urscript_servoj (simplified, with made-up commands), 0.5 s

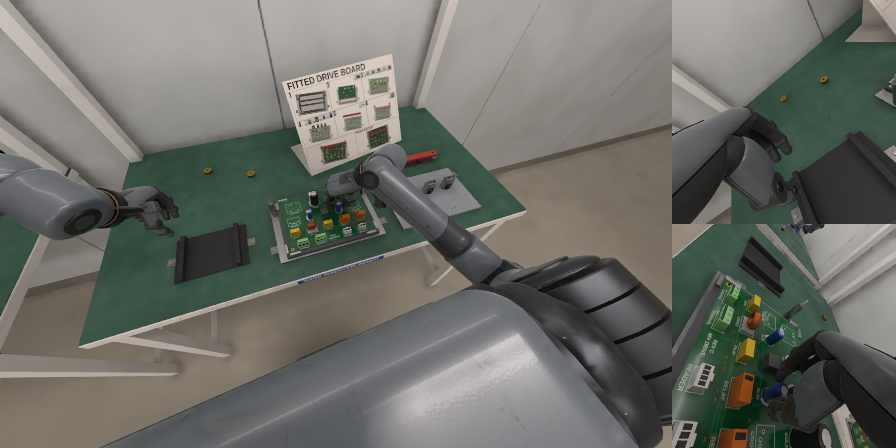R joints 5 36 -14 119 53 -71 -35, 520 -190 39, 18 -3 -98, 46 89 6, 12, tips 17 26 123, 25 66 125, 6 43 72, -13 41 64. L joints 67 91 -71 117 -113 51 -129, 527 229 150, 1 0 -100, -100 6 -1, 35, tips 17 -21 124, 26 -72 125, 6 -72 125, -13 -40 66. Torso joints 648. Base. Head -21 56. Camera 116 -26 578, 52 -20 -83, -36 -93 0
right: servoj([0.0905, 0.6311, -0.2419, 2.0835, 0.9203, -1.2402, -0.6074])
right: rq_move(222)
right: set_thumb([0.017, 0.026, 0.123])
right: set_index([0.025, 0.066, 0.125])
right: set_middle([0.006, 0.043, 0.072])
right: set_ring([-0.013, 0.041, 0.064])
left: servoj([1.1714, 1.5879, -1.2469, 2.0487, -1.9713, 0.8890, -2.2564])
left: rq_move(163)
left: set_thumb([0.017, -0.021, 0.124])
left: set_index([0.026, -0.072, 0.125])
left: set_middle([0.006, -0.072, 0.125])
left: set_ring([-0.013, -0.040, 0.066])
set_torso([0.648])
set_base([0.000, 0.000, 0.0000])
set_head([-0.3706, 0.9810])

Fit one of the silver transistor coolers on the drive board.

right: servoj([0.0955, 0.7342, -0.0687, 2.1199, 1.1312, -1.3585, -0.6751])
right: rq_move(192)
right: set_thumb([0.017, 0.019, 0.123])
right: set_index([0.026, 0.074, 0.125])
right: set_middle([0.006, 0.044, 0.075])
right: set_ring([-0.013, 0.040, 0.067])
left: servoj([1.1720, 1.5869, -1.2466, 2.0490, -1.9720, 0.8905, -2.2554])
left: set_thumb([0.017, -0.022, 0.124])
left: set_middle([0.006, -0.071, 0.125])
set_base([0.000, 0.000, -0.0004])
set_head([-0.3695, 0.9810])
